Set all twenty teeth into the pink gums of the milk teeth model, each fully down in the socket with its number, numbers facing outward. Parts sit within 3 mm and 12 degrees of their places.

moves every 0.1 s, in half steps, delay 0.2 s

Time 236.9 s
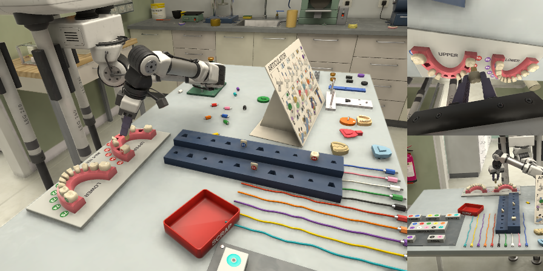C531 R436602434459591500500500400025e507584504

B485541500
B485540500
B486537500
B488532499
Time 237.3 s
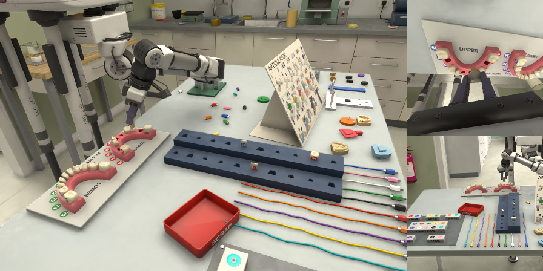C531 R436602452459591500500500400025e507584522

B491526499
B493520500
B495513500
hold
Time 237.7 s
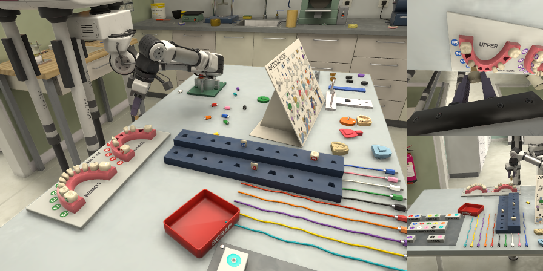C531 R436602465459591500499500400025e508584534

hold
hold
hold
hold
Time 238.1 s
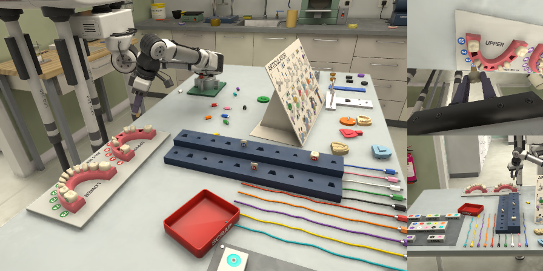C531 R436602467459591500499500400025e508584535

R500514500
R502526499
R500532500
R500528500
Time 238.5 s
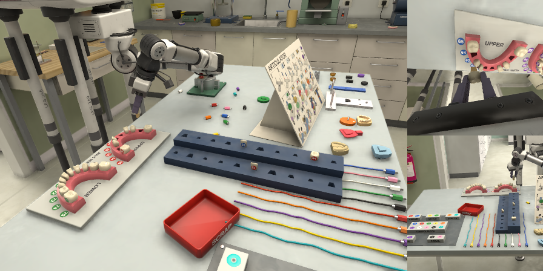C531 R436604467459591500499500400025e507586536

hold
R500506500
hold
R500500500
